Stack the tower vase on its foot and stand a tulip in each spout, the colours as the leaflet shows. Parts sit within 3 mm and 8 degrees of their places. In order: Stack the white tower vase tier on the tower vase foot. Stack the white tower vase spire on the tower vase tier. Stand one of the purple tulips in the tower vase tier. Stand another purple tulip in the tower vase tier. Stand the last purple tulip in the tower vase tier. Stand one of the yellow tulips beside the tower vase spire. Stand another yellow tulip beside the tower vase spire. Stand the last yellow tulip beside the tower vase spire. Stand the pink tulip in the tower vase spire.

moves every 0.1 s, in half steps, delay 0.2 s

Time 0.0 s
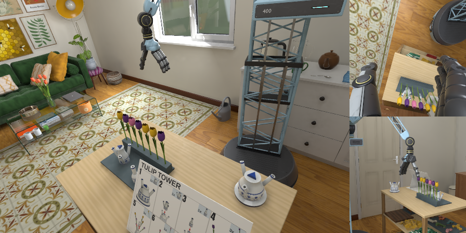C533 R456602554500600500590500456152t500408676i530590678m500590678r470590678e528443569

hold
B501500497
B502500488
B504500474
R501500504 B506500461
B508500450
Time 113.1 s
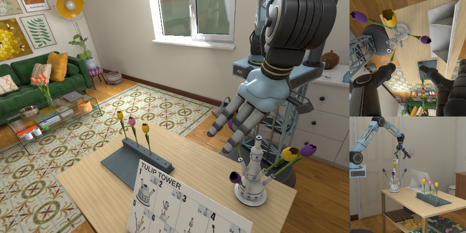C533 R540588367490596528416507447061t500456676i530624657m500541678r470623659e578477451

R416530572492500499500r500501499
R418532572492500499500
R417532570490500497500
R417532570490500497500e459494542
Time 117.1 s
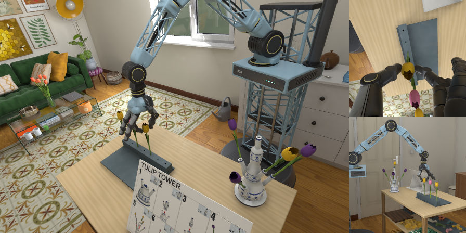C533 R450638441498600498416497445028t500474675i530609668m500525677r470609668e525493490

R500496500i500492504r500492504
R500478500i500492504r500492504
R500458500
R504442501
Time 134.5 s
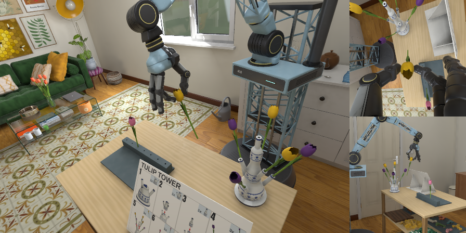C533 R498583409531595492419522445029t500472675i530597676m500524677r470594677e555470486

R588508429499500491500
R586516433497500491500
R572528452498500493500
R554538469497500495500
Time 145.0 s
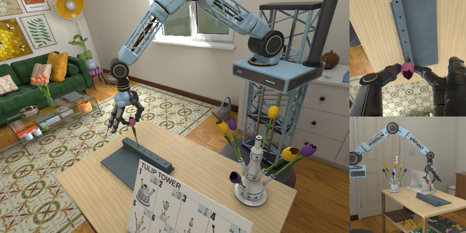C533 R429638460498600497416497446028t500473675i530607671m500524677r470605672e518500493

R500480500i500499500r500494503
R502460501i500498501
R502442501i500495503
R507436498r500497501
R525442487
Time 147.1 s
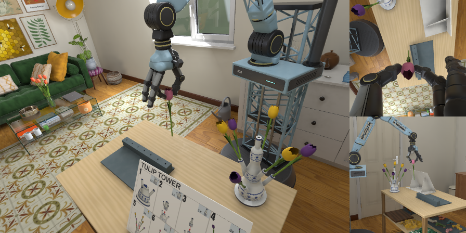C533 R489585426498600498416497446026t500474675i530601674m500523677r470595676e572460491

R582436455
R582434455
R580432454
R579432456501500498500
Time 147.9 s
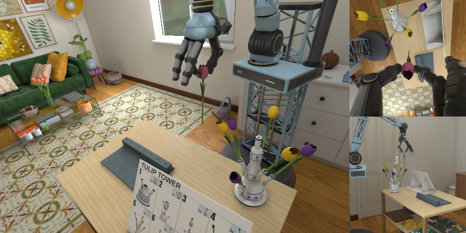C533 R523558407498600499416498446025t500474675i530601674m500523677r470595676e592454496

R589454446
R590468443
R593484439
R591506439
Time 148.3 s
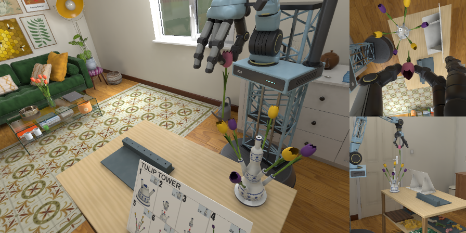C533 R540547396499600499416499446025t500474675i530601674m500523677r470595676e596453496

R583524443
R562540457
R537546476
R516542490
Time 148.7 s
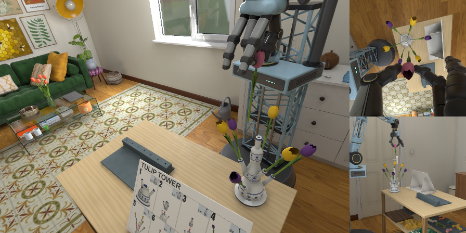C533 R558549384499600500416499446025t500474675i530601674m500523677r470595676e597454490

R505528497500500500500
R500514500
hold
hold
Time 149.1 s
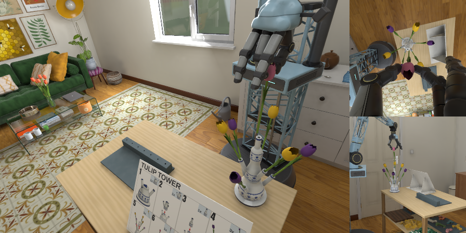C533 R562557382499600500416499446025t500474675i530601674m500523677r470595676e596455488

hold
hold
R500504500501500498500
R500506500501500496500
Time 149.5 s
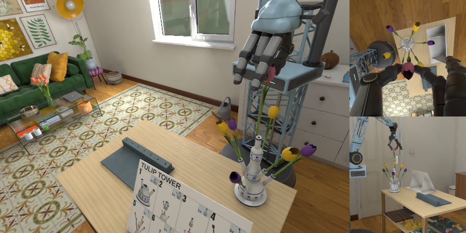C533 R562557382499600500416499446025t500474675i530601674m500523677r470595676e596455488

R499508497501500496500
R499510497501500496500
R500510500501500496500
R500510500499500496500
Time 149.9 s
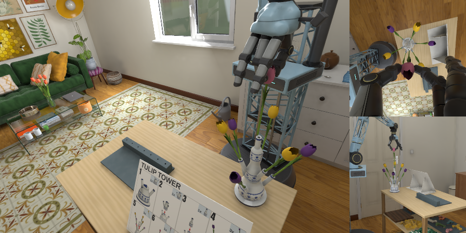C533 R561559381502600501416502446025t500474675i530601674m500523677r470595676e595455486

R500510500
R498510499501500498500
R498512499
R500512500
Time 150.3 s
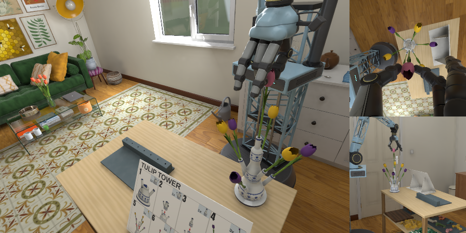C533 R562561381504600501416504446025t500474675i530601674m500523677r470595676e594456485

R501512503
R499510502m500481493
R498512499
R500512500
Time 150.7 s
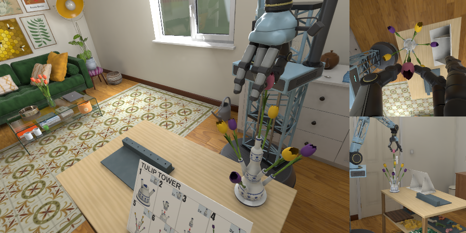C533 R562564381504600501416504446025t500474675i530601674m500523677r470595676e593456485

R502512501
R500510500
R500510500
R499512502
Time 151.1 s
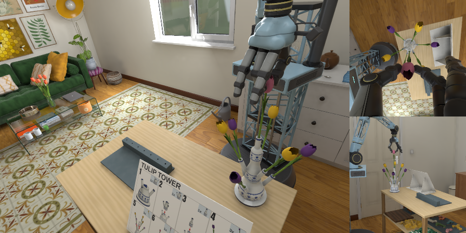C533 R562566381504600501416504446025t500474675i530601674m500523677r470595676e593457484

R499512502
R499510502
R500510500
R500512500
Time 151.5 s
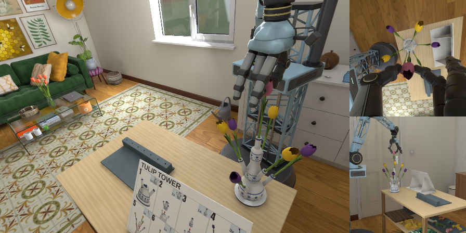C533 R561569381504600501416504446025t500474675i530601674m500523677r470595676e592457483

R500512500
R500512500
R500510500
R500510500
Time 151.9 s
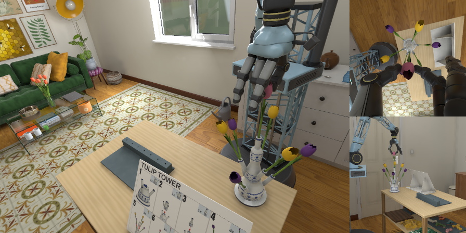C533 R562571381504600501416504446025t500474675i530601674m500523677r470595676e592457482

R499510502
R499510502
R500508500
R500508500
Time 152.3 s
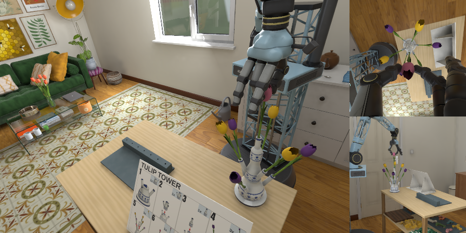C533 R561573381504600501416504446025t500474675i530601674m500523677r470595676e591458482

R500508500
R500500500
hold
R500500500
hold
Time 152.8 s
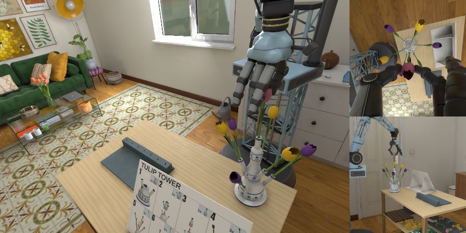C533 R561574381504600501416504446025t500474675i530601674m500523677r470595676e591458482

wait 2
R500502500t500509497m500487496
R499504502t500502499m500497499
Rt500499500m500501500
R500504500
Rt500499500
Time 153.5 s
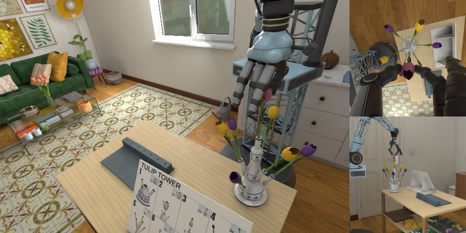C533 R561574381504600501416504446027t500474675i530601674m500524677r470595676e591458482

R500502500t500499500m500500499
R499498502t500496500m500502500
R499492502t500491500i500510494m500508500r500512494
R500476500t500487501i500513491m500513501r500520489
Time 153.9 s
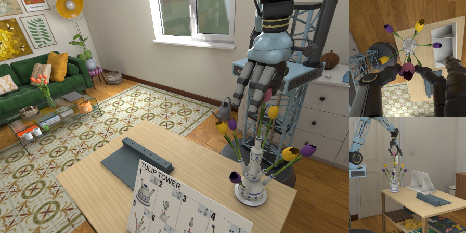C533 R562574381504600501416504446031t500472675i530601674m500526677r470595676e591458482

R499460502t500487501i500513491m500513501r500520488
R503442511t500488501i500512491m500512501r500516489
R505432523499500502500t500488500i500511491m500511500r500511491
R518436550t500488500i500508493m500511500r500507494
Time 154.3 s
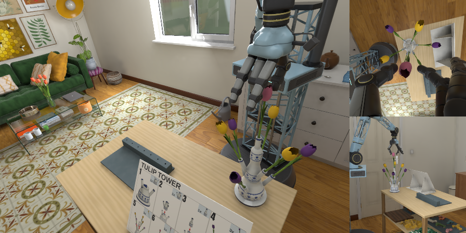C533 R561569382504600501416504446057t500459676i530614666m500539678r470615665e593456485

R531452575499500502500t500488500i500505496m500512500r500504496
R540472591499500502500i500503498
R546488592501500504500
R541496580
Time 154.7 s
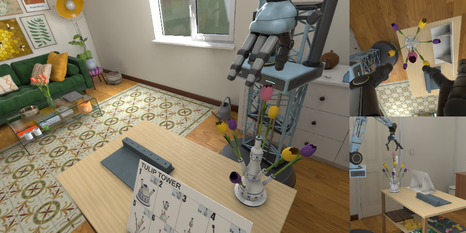C533 R566557393502600500416502446084t500446676i530625657m500553678r470623658e603451500

R536494566
R521494545
R512494527
R505498510
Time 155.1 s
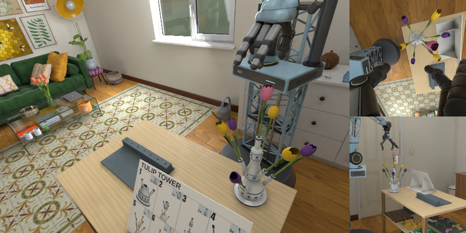C533 R574555409500600499416500446089t500443676i530625657m500555678r470624657e613449513

hold
R500500500500500500500
hold
hold
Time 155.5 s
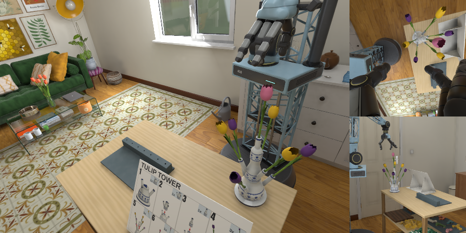C533 R575555411501600500416500446089t500443676i530625657m500555678r470624657e614449514

hold
hold
hold
hold
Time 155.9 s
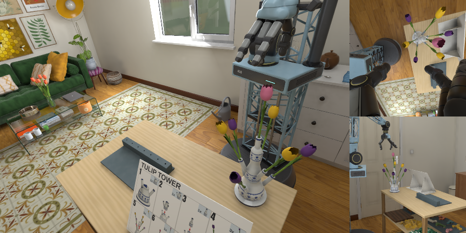C533 R575555411500600500416500446089t500443676i530625657m500555678r470624657e614449514

hold
hold
hold
hold
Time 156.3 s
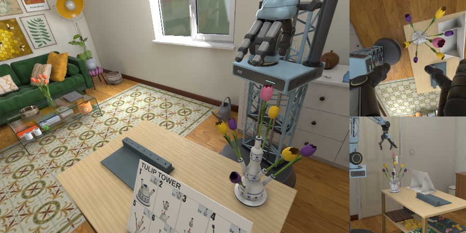C533 R575555411500600500416500446089t500443676i530625657m500555678r470624657e614449514

hold
hold
hold
hold
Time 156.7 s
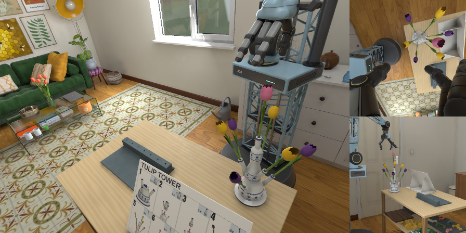C533 R575555411500600500416500446089t500443676i530625657m500555678r470624657e614449514

done
